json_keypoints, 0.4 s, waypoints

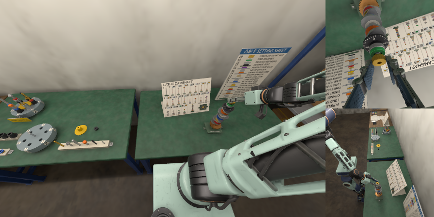R 402 -308 346, 63 4 -78, -6 100 0, 32. Base. Camera -5 131 805, 63 -4 -78, -6 -100 0
{"arm": {"points": [326.7, -313.1, 439.8, 403.5, -334.1, 346.2, 400.3, -282.0, 346.5]}, "base": [0.0, 0.0, 0.000]}

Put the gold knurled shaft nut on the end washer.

{"arm": {"points": [329.1, -286.4, 439.1, 396.8, -324.4, 345.0, 407.2, -282.2, 345.6]}, "base": [0.1, 0.0, 0.000]}
